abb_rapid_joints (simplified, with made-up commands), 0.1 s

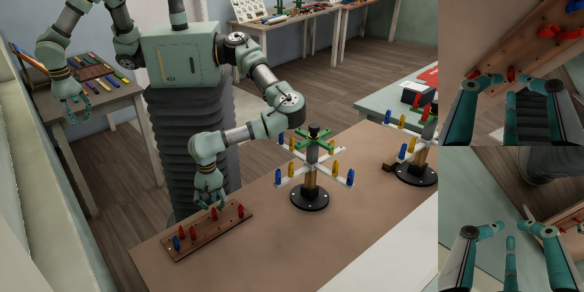R joints 151 -17 145 126 28 54 39, 369 -299 364, 0 0 -100, 37 93 0, 26, tips 0 -21 146, 18 10 146, -19 10 147. L joints 72 36 -95 106 -137 96 -11, 453 158 82, 0 0 -100, 58 -81 0, 32, tips 0 24 146, 21 -12 147, -21 -12 147. Torso joints 413. Base. Camera 1203 400 829, -81 -21 -55, -18 98 -10
T_ROB_R: MoveAbsJ [151.4,-17.0,145.1,125.6,28.1,53.9,39.4], v10, fine, tool0;
T_ROB_R: g_MoveTo 26.2;
T_ROB_R: Set_thumb [0.0,-21.2,146.2];
T_ROB_R: Set_index [18.2,10.2,146.4];
T_ROB_R: Set_middle [-18.6,10.1,146.5];
T_ROB_L: MoveAbsJ [72.1,35.9,-94.6,105.6,-137.5,95.6,-11.1], v10, fine, tool0;
T_ROB_L: g_MoveTo 31.7;
T_ROB_L: Set_thumb [0.0,24.0,146.4];
T_ROB_L: Set_index [20.7,-11.8,146.7];
T_ROB_L: Set_middle [-20.6,-11.6,146.7];
Set_torso [413.0];
Set_base [0.0,0.0,0.0];

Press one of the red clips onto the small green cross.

T_ROB_R: MoveAbsJ [151.3,-17.0,145.1,125.6,28.0,53.9,39.4], v10, fine, tool0;
T_ROB_R: g_MoveTo 25.8;
T_ROB_R: Set_thumb [0.0,-21.3,146.2];
T_ROB_R: Set_index [18.2,10.4,146.4];
T_ROB_R: Set_middle [-18.8,10.3,146.7];
T_ROB_L: MoveAbsJ [69.1,35.2,-94.9,103.2,-139.1,93.2,-9.8], v150, fine, tool0;
T_ROB_L: g_MoveTo 23.9;
T_ROB_L: Set_thumb [0.0,20.0,146.4];
T_ROB_L: Set_index [16.7,-9.8,146.7];
T_ROB_L: Set_middle [-15.7,-9.6,146.7];
